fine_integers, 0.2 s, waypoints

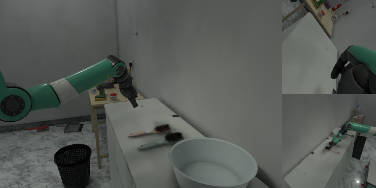R 711 350 150, 48 -2 -88, 19 98 8, 26, tips 24 26 133, 25 91 135, 9 54 93. Camera 466 -586 477, 27 92 -28, 96 -29 -3
71125,35046,15030,2739,26317,446,2595,2385,2607,13343,2474,9052,13519,874,5432,9278

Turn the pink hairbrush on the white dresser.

74385,31985,12030,1277,26023,88,2661,2377,2522,13362,2467,9132,13539,877,5441,9330
